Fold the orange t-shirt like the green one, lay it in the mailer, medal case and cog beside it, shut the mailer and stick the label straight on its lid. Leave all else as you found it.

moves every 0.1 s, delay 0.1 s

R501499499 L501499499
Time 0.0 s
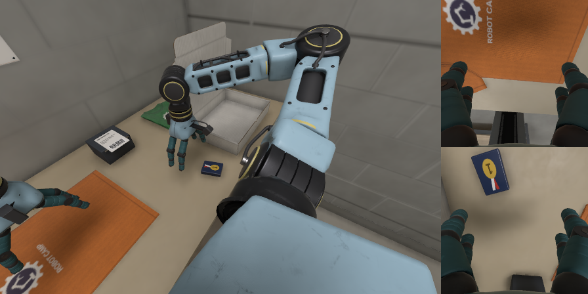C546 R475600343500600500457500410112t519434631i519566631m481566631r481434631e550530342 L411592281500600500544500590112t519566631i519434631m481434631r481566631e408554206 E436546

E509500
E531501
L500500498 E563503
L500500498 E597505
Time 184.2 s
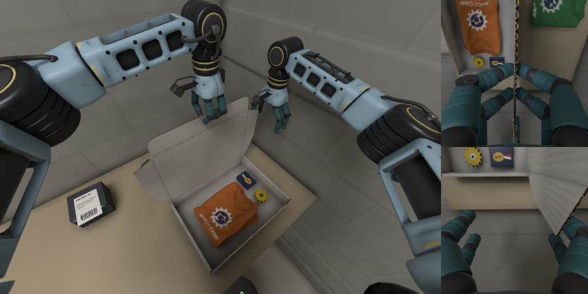C549 R543598367500600501440500580096t518444631i519557631m481556631r481444631e581553301 L492577344500600500440500580000t518507628i519494628m481494628r481507629e433534296 E497549

R508499486
R507499483
R506500481i500498500
R504500479
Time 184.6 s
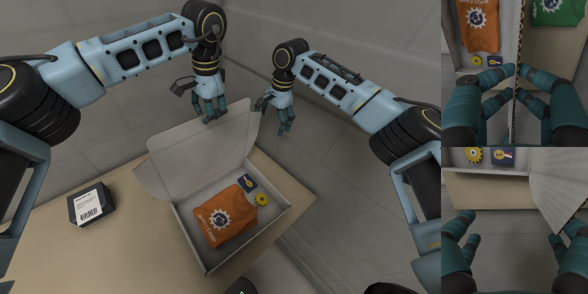C549 R545598363500600501440500580097t518444631i519558631m481556631r481444631e586554298 L492576344500600500440500580000t518508628i519495628m481493628r481506628e433534296 E497549

R500499477 Li500520487m500524485r500479486
R497499477i500497501
R493499477i500496501 Li500518489r500480488
R490500478
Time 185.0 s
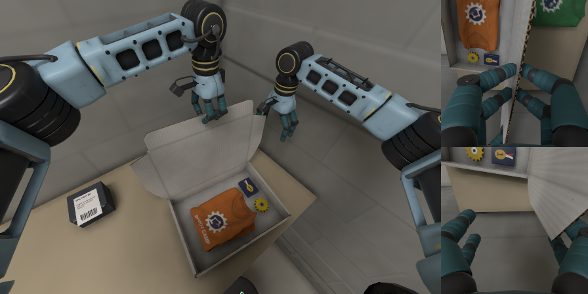C549 R545598357500600501440500580098t518444631i519558630m481556631r481444631e591555296 L492576344500600500441500581000t518510629i519496627m481491629r481504628e433534296 E497549

R488500481i500495501 L498498499
R487499483
R486499486i500494501 Lt501484492i500516490r500483489
R486499488
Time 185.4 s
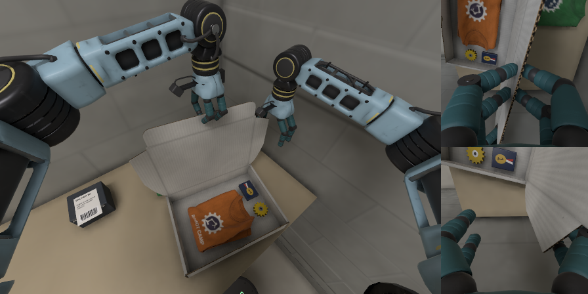C549 R542598352500600500440500580096t518444631i519557630m481556631r481444631e592556295 L492576344500600500441500581000t518511629i519497627m481489629r481503628e433534296 E497549

R486499491i500495502
R487499493 Li500514491r500484490
R487500494
R488501495
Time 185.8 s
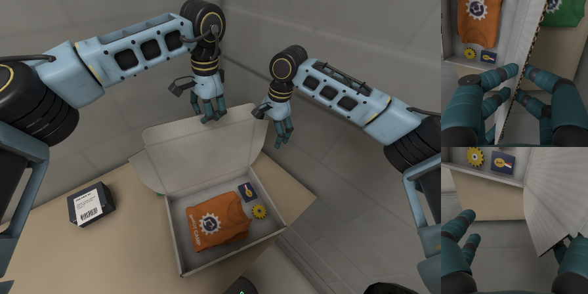C549 R539598351499600500442500581094t518444631i519555631m481556631r481444631e591556296 L492576344500600500442500581000t518511629i519498627m481489629r481503628e433534296 E497549

R489501495
Li500517489m500527485r500481487
Ri500499500
hold
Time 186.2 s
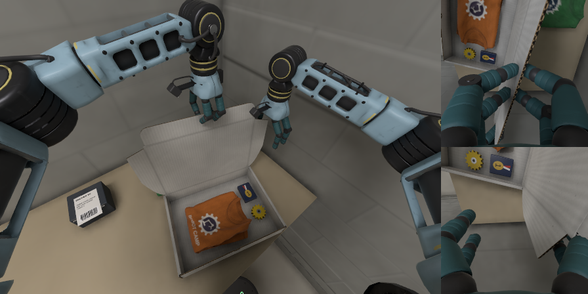C549 R538598351498600499443499582093t518444631i519554632m481556631r481444631e591556296 L491576344499600500441500581000t518512629i519498627m481489629r481503628e432534296 E497549

Ri500500499
Ri500501500
R494500496502495497500i500501500r500501500
R498500500503496497500
R504500505503498498500t500501500i500499500m500499500
R509500510504500498500t500505501i500493501m500493501r500506501
R514500512504503499500t500507501i500490501m500490501r500509501 Lt500484493i500514491m500524487r500484489
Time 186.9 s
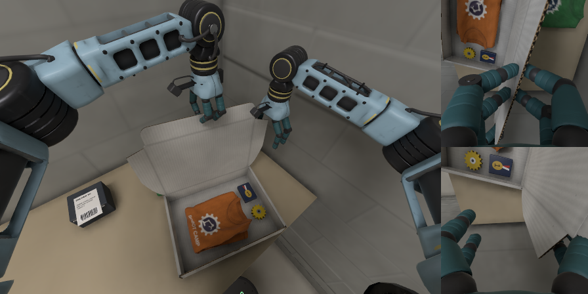C549 R539598352497600500443498582094t518445631i519555631m481555631r481445631e592556296 L492576344500600500441500581000t518512629i519498627m481489629r481503628e433534296 E497549

R514500511506507500500 L501500498500501500500t500488495i500510494m500519491r500488493
R512500506508510502500t500506501i500491501m500492501r500508501 L500500496500505500500t500492497i500506496m500513494r500492495
R509501501509511504500t500506500i500490500m500491500r500509500 L499499494500509500500t500497499i500503499m500505499r500497499
R507502498510512504500t500507500i500490500m500491500r500510500 L498499492501512500500t500501500i500500499m500499500r500501500
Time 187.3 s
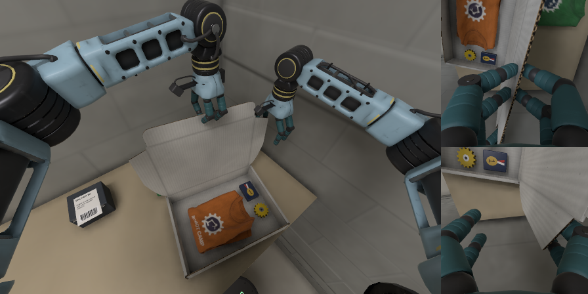C549 R543598355497600506449493586077t518452632i519546632m481545632r481454632e595557294 L492576344500600500443500582000t518511629i519497627m481490629r481504628e433534296 E497549

R506504496509511504500t500508499i500489499m500490499r500510499 L497501492500516500500t500504500i500498500m500496500r500502500
R504505496508510504500t500496499i500507499m500507499r500494499 L496502492500518500500t500501500i500502499m500499500r500499499
R503504496506509503500i500511498r500491499 L495506492500516500500t500502500i500500499m500498500r500500499
R502504496505507503500i500513498r500490499e510501492 L494509492500512500500t500509501i500489501m500491501r500512501
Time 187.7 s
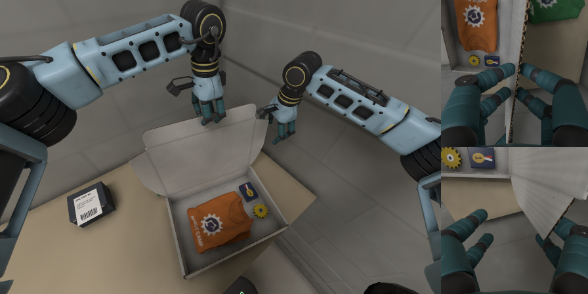C549 R545600355494598516460483590069t518457632i519542632m481540632r481460632e600559290 L492577342500600500457500590004t518513629i519494628m481487629r481507629e431534296 E497549

Ri500505499 L493515492t500516501i500475502m500483501r500524501
Ri500501500 L492520493t500515501i500472502m500484501r500528500
Ri500498501 L493523494i500483502r500516501
L494524495t501504501i500494501m500494501r500505501
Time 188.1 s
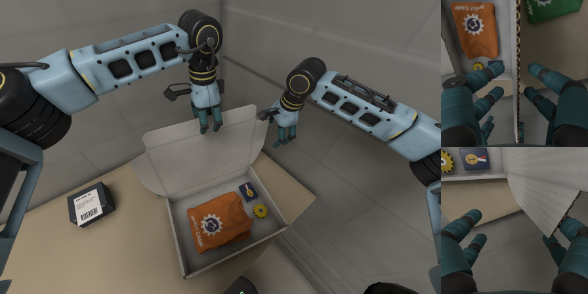C549 R545601354493598520465479591081t518452631i519550631m481548631r481452631e602559289 L490582340500600500465499594040t518528631i519472630m481473630r481530630e427537296 E497549

L495522496r500499501
L496519495t500501500
L497512496m500499500
hold
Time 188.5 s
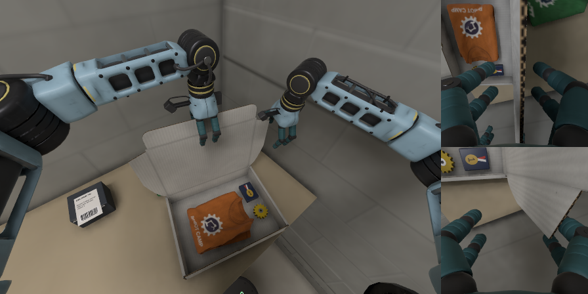C549 R545601354493598520465479591080t518452631i519548631m481548631r481452631e602559288 L489588339500600500465500594045t519531631i519469631m481469631r481531631e425540296 E497549

hold
hold
L499500499
hold
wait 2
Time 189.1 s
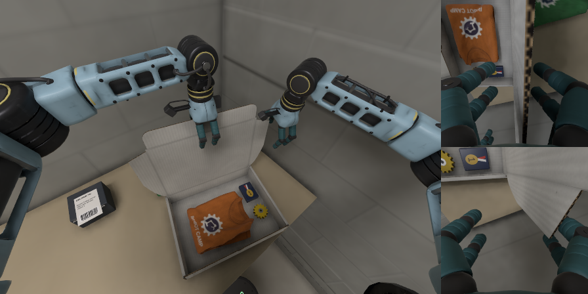C549 R545601354493598520465479591080t518452631i519548631m481548631r481452631e602559289 L489590339500600500465500594045t518531631i519469631m481469631r481531631e425540296 E497549

L499500499
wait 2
Lt500495500i500505500m500505500r500495500
L499500498500499500500t500489500i500511500m500511500r500489500
L499500498500498500500t500488500i500512500m500512500r500488500
Lt500495500i500505500m500505500r500495500
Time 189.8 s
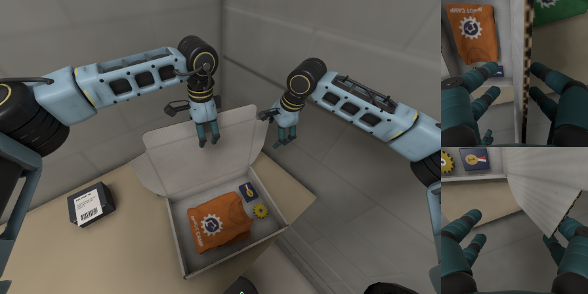C549 R545601354493598520465479591080t518452631i519548631m481548631r481452631e602559289 L489590339500600500464500593028t518522631i519477631m481477631r481523631e425540296 E497549

L500499498500498500500t500495500i500505500m500505500r500495500
L500499497500498500500t500496500i500505500m500505500r500495500
hold
Lt500495500i500505500m500505500r500495500
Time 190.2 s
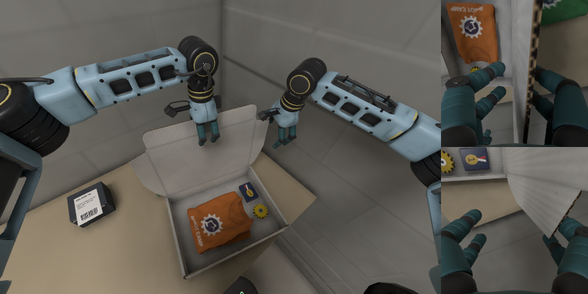C549 R545601354493598520465479591080t518452631i519548631m481548631r481452631e602559289 L489590339500600500462500593017t518517631i519483631m481482631r481518631e425540296 E497549

Lt500496500i500505500m500505500r500495500
Lt500496500i500505500m500505500r500495500
Lt500495500i500505500m500505500r500495500
Li500505500m500505500r500495500
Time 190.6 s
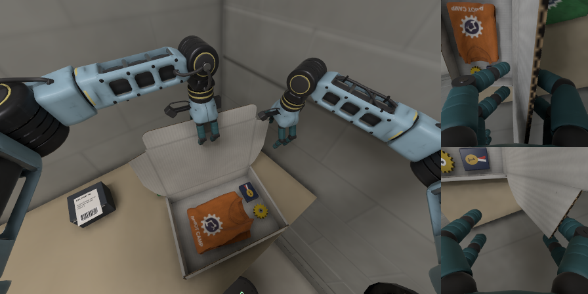C549 R545601354493598520465479591080t518452631i519548631m481548631r481452631e602559289 L489590339500600500462500592007t518512631i519488631m481488631r481512631e425540296 E497549

Lt500495500i500505500m500505500r500495500
Lt500495500i500505500m500505500r500495500
L499500499t500495500i500505500m500505500r500495500
L499501499t500496498i500507497m500507497r500493497
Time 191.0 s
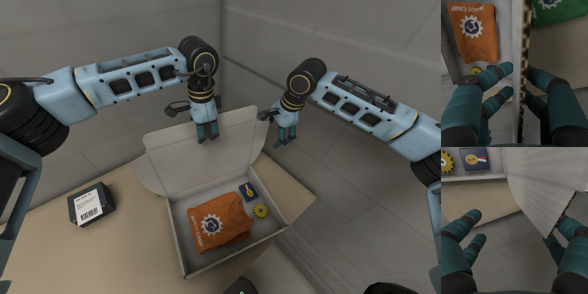C549 R545601354493598520465479591080t518452631i519548631m481548631r481452631e602559289 L489590339500600500462500592000t518508632i519492632m481492632r481508632e425540296 E497549

L499502499t500487492i500521488m500521488r500480488
R501499497 L499504499t500479486i500532477m500532477r500469477
R502499495500499500500 L499504499t500478486i500534475m500533475r500467475
R504499493500498500500 Li500533476m500532476r500468476
